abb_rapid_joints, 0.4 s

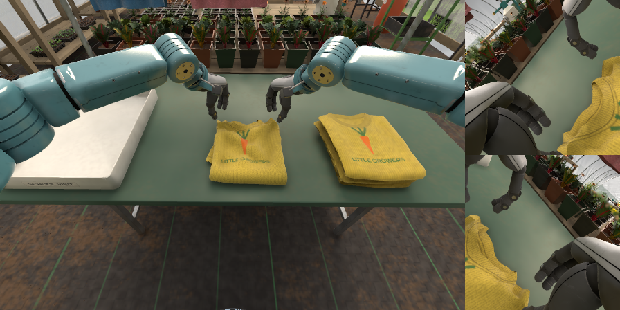R joints 103 33 -94 83 70 -52 38, 668 -127 68, 0 6 -100, 94 34 2, 35, tips 15 22 124, 21 72 125, 4 72 126. L joints 99 20 -87 73 67 -56 35, 679 41 69, 1 -6 -100, -91 42 -3, 35, tips 15 -22 124, 21 -72 126, 4 -72 125. Torso joints 188. Base. Head 0 50. Camera 198 0 435, 64 0 -77, 0 -100 0
T_ROB_R: MoveAbsJ [103.3,33.3,-93.6,83.2,69.9,-52.4,38.4], vmax, fine, tool0;
T_ROB_R: g_MoveTo 35.2;
T_ROB_R: Set_thumb [15.0,21.6,124.4];
T_ROB_R: Set_index [21.0,72.0,125.1];
T_ROB_R: Set_middle [4.1,71.6,125.7];
T_ROB_L: MoveAbsJ [99.3,19.5,-87.0,72.8,66.6,-55.5,35.2], vmax, fine, tool0;
T_ROB_L: g_MoveTo 35.2;
T_ROB_L: Set_thumb [15.0,-21.7,124.1];
T_ROB_L: Set_index [21.1,-72.1,125.6];
T_ROB_L: Set_middle [4.0,-71.7,125.2];
Set_torso [187.6];
Set_base [0.0,0.0,0.0];
Set_head [0.0,50.1];

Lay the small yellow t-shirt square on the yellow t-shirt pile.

T_ROB_R: MoveAbsJ [101.0,36.7,-89.0,79.6,85.5,-48.8,9.3], vmax, fine, tool0;
T_ROB_R: g_MoveTo 35.8;
T_ROB_R: Set_thumb [15.2,21.0,124.4];
T_ROB_R: Set_index [20.9,72.5,125.1];
T_ROB_R: Set_middle [4.2,72.1,125.7];
T_ROB_L: MoveAbsJ [97.6,22.8,-82.4,70.4,79.8,-52.7,9.7], vmax, fine, tool0;
T_ROB_L: g_MoveTo 35.8;
T_ROB_L: Set_thumb [15.1,-21.1,124.0];
T_ROB_L: Set_index [21.1,-72.6,125.6];
T_ROB_L: Set_middle [4.1,-72.2,125.2];
Set_head [0.0,50.0];
